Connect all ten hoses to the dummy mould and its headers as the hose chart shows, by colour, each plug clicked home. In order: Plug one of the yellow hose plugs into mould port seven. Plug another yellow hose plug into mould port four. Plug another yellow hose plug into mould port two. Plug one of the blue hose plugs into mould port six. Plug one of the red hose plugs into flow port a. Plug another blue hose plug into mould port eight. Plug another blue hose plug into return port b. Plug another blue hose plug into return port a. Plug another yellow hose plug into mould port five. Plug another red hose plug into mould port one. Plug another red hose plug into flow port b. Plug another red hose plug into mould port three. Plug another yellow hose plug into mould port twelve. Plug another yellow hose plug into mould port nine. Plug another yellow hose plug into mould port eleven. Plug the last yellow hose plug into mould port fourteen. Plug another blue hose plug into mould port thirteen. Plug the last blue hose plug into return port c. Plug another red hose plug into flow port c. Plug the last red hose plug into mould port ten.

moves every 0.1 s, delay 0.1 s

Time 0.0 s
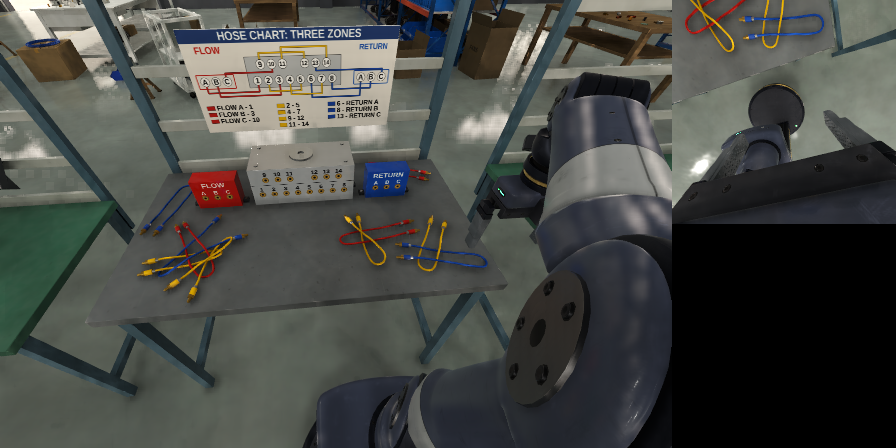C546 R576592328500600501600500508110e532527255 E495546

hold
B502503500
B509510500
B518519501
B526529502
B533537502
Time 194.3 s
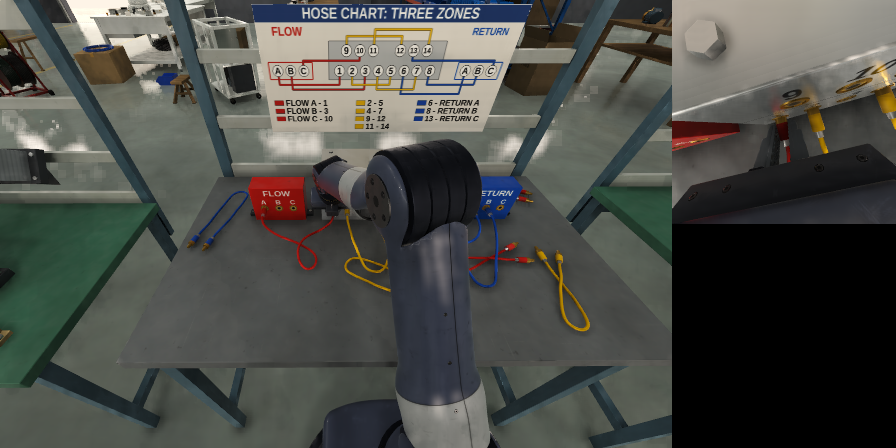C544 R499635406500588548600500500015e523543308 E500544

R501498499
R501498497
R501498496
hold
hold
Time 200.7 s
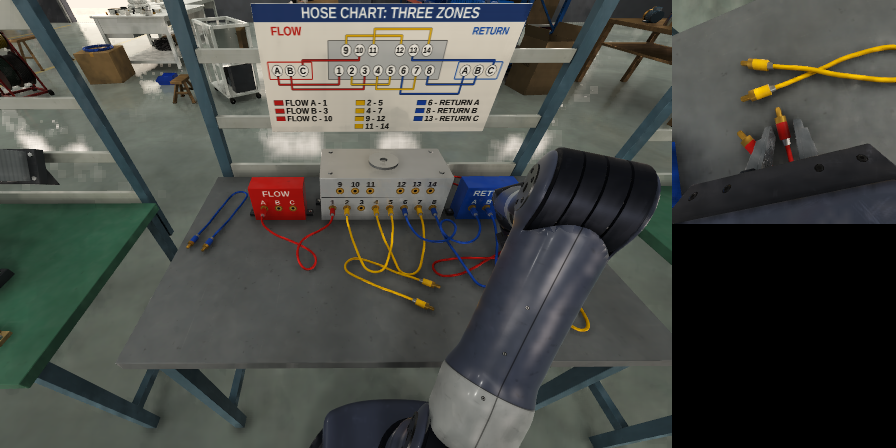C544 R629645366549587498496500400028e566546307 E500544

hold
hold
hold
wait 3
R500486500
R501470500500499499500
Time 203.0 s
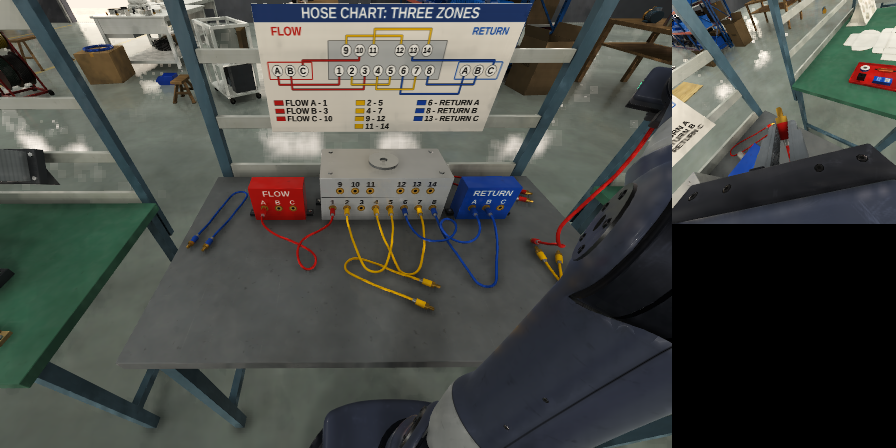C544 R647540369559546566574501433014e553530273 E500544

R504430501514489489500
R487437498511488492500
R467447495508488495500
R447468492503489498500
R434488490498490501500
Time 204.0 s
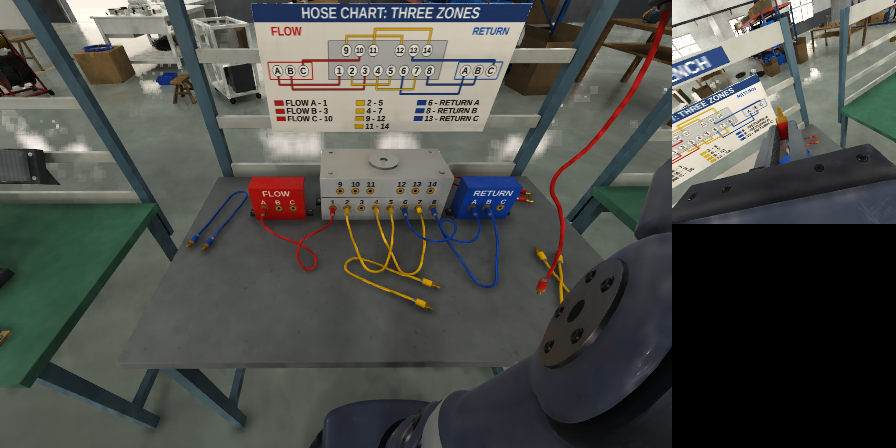C544 R598507362533534588593500465014e533528252 E500544

R431503488492492503500
R432503489493493503500
R431503488493493502500
R433503489493492502500
R434503489493492502500
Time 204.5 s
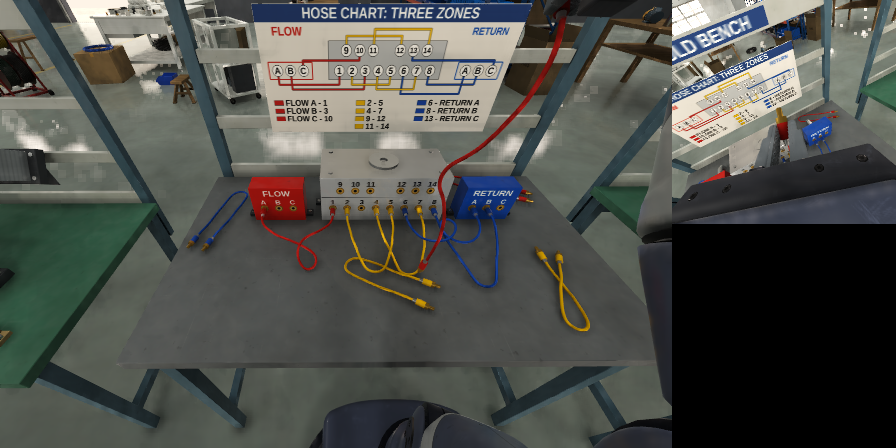C544 R564508357521545587597500476014e535531238 E500544

R438502490493493502500
R442502491494493502500
R449502493494494501500
R454502494495495501500
R459502495495496501500
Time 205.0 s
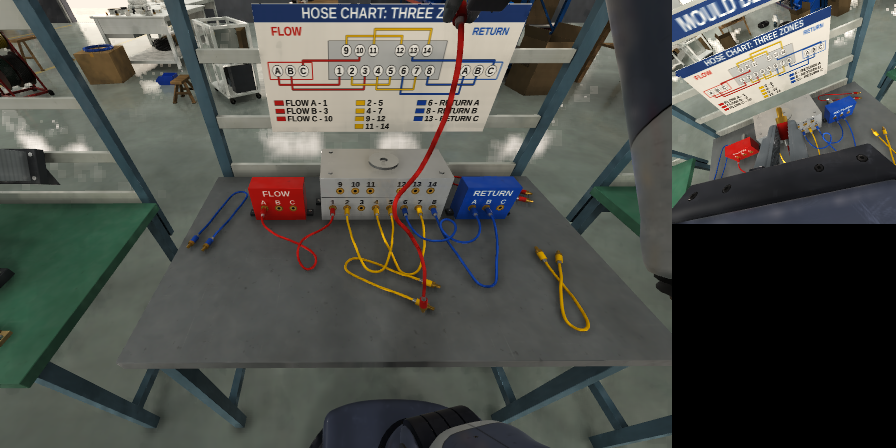C544 R532510351510555583599500488014e546530240 E500544

R463501495496496501500
R464502495496496500500
R466503495496496500500
R467506498496496500500
R468510500497497501500
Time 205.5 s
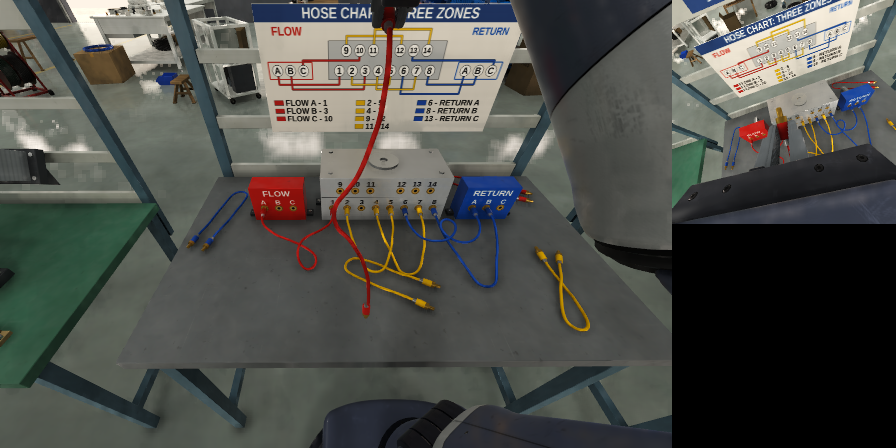C544 R512511348504561579600500495014e547529249 E500544

R470515502496497501500
R473518503496497500500
R477523506496498500500
R480527508497499500500
R483533512496499500500
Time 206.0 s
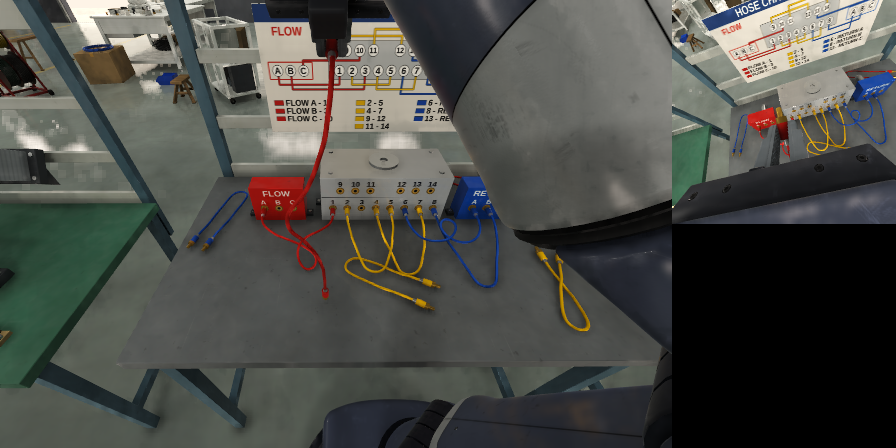C544 R497521350500566575600500500014e545528254 E500544

R483540515496499500500
R482548518496500501500
R480554521495500500500
R478559523494500500500
R477560523495500500500
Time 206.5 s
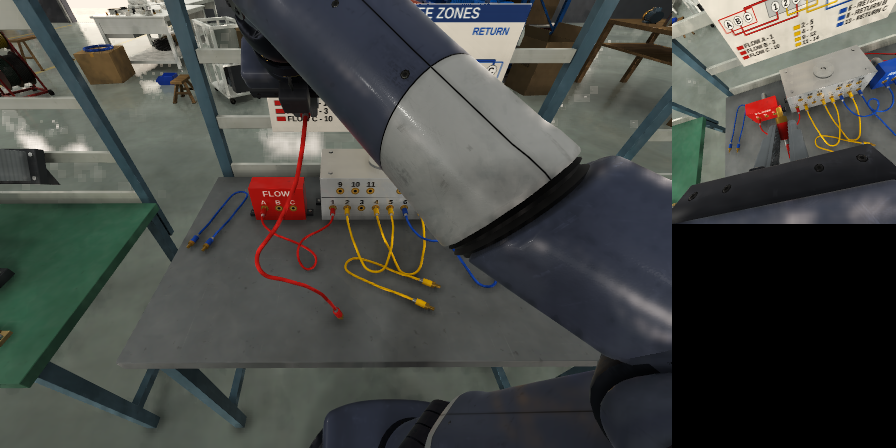C544 R485550361500573568600500500014e540528259 E500544

R478560522495500500500
R478559521495499500500
R478558522494499501500
R477558522494500501500
R477559522495500500500
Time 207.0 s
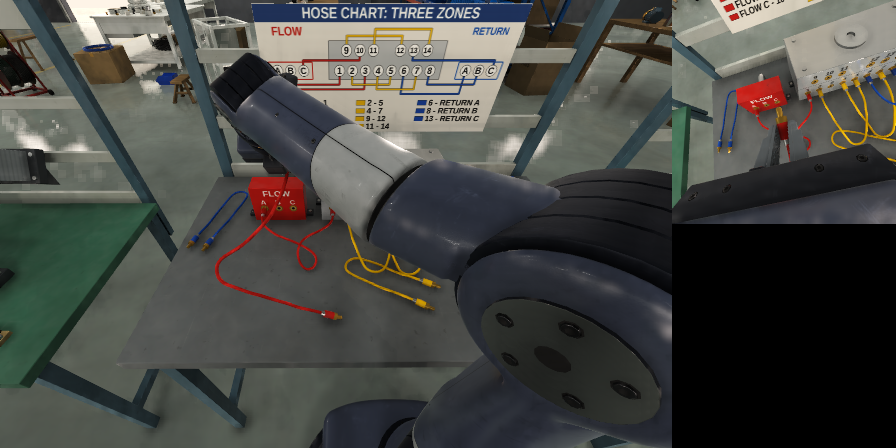C544 R473583373500580560600500500014e528530273 E500544

R477560522495500500500
R478559523495500500500
R478559523495499500500
R481556523496499501500
R485552524497500501500
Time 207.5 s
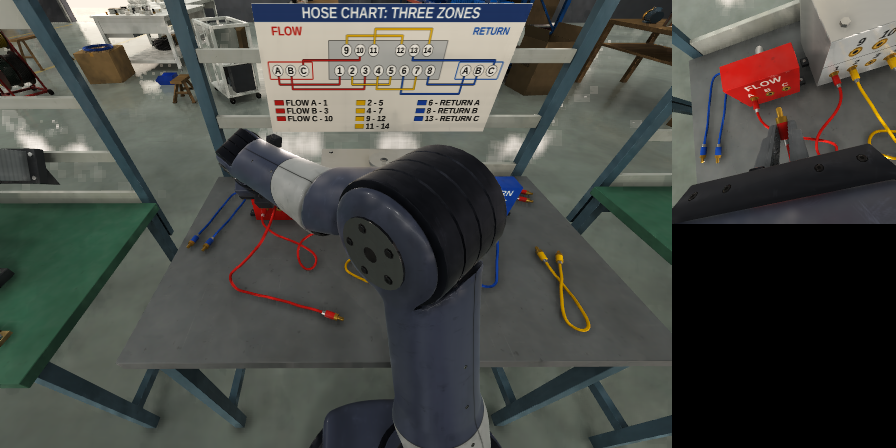C544 R461612385500585553600500500014e512538293 E500544

R490545524497500500500
R494536521
R498526517
R500518513
R500508507
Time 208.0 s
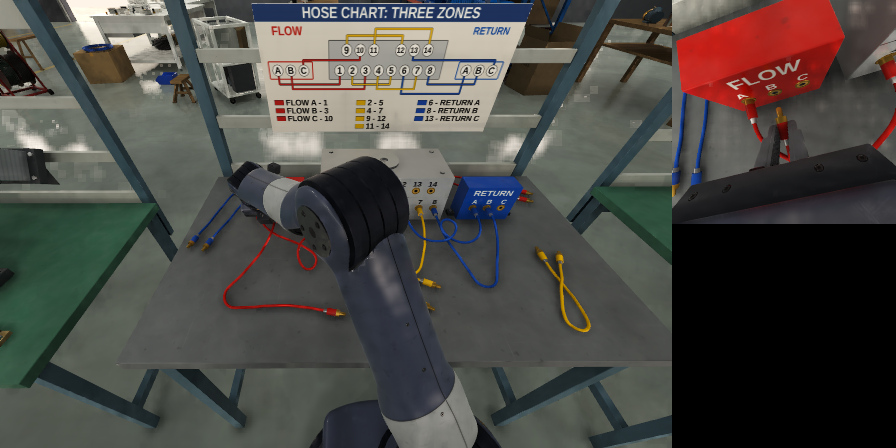C544 R457634396500587550600500500014e504548305 E500544

R501502501
R501499499
hold
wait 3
R502498499
hold
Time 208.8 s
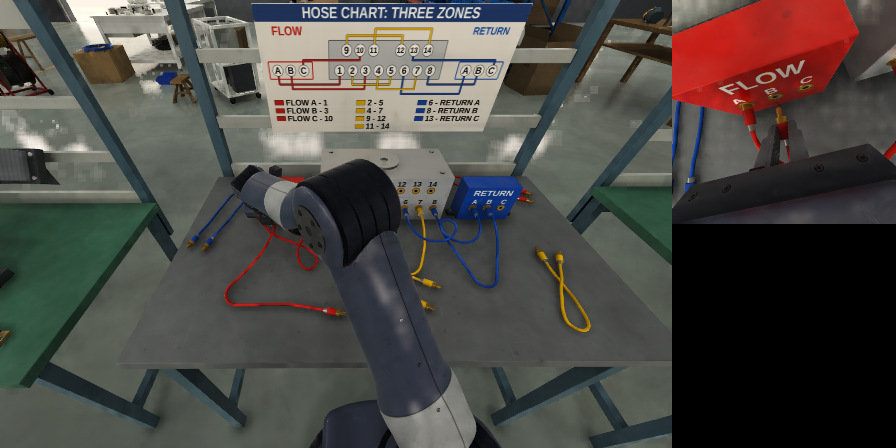C544 R457635397500587550600500500014e504549306 E500544

hold
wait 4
R501499504499500500500
R500499509498499500500
R500499510
R501499509
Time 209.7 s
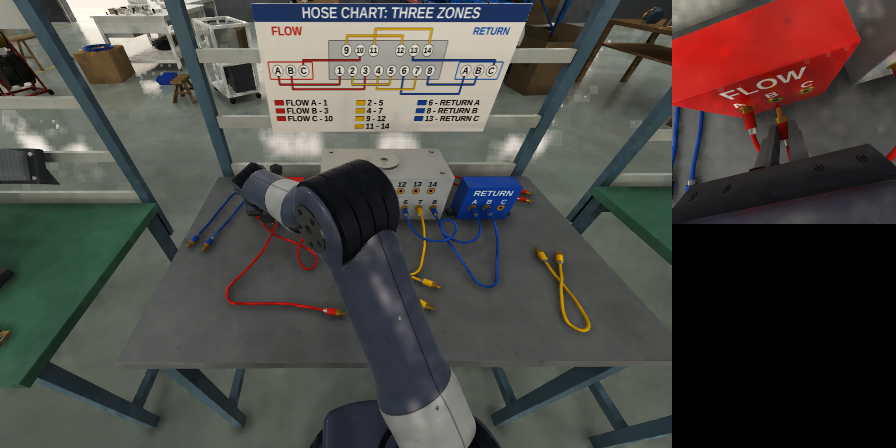C544 R457635400500588548600500501014e504550308 E500544

R501499508
R501498508
R501499505
hold
hold
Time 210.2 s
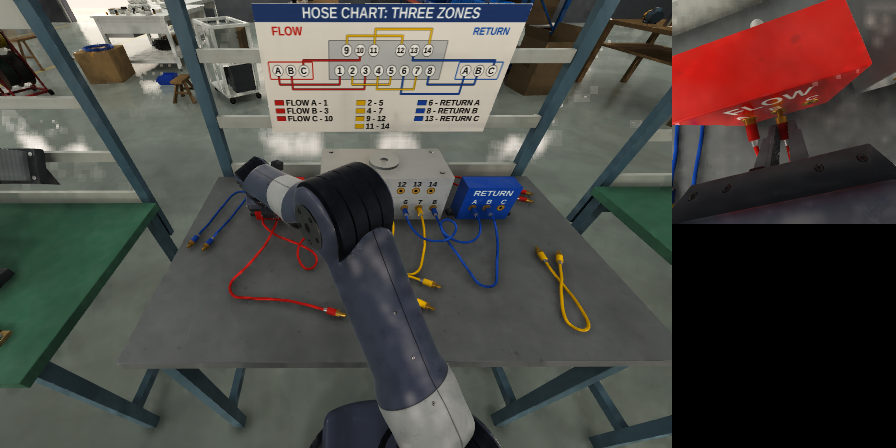C544 R457635403500588548600500501014e503552310 E500544

R501499507
R501499510
R501499511
R501499514
R501499513502500501500
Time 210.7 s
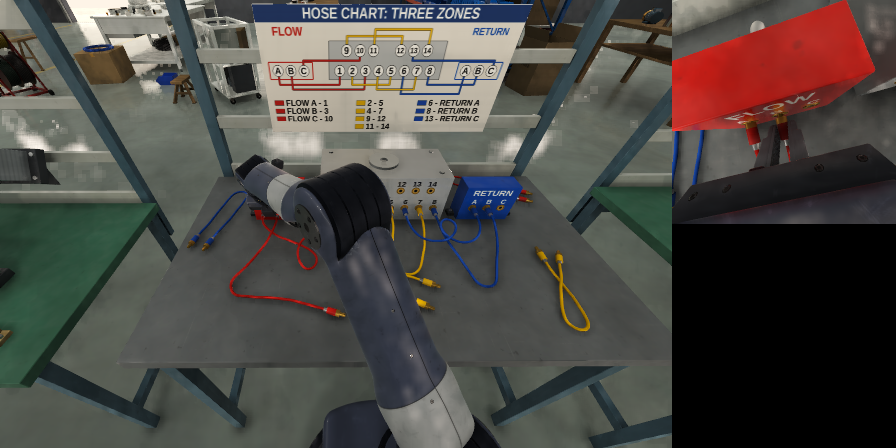C544 R457635405500588547600499501014e503554313 E500544

R501499507
R501500503
R501500499
R501500497
R501500496
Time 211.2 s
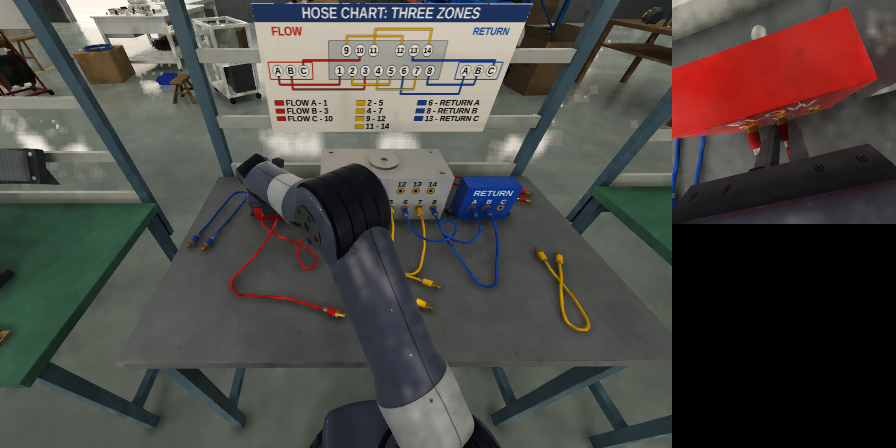C544 R457635405499588548600500501014e503553311 E500544

hold
hold
R501499499500500500500
hold
hold
hold
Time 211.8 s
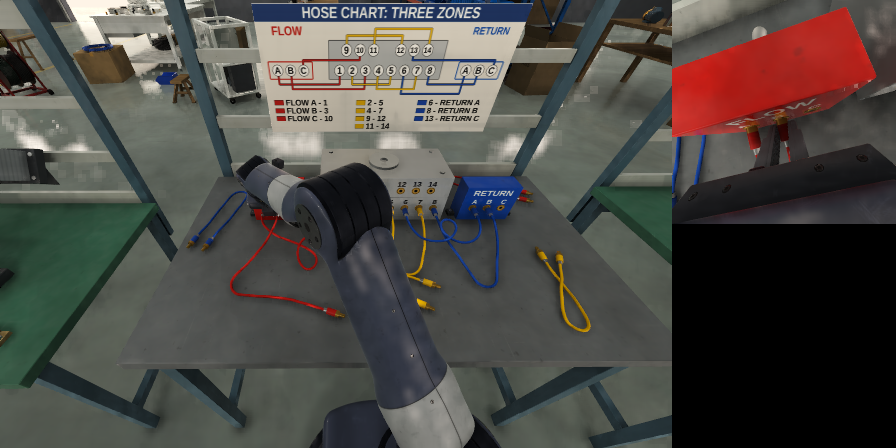C544 R457635405499587549600500501014e503553311 E500544

R501499499
hold
hold
hold
R501499499500500500511
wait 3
R501496498
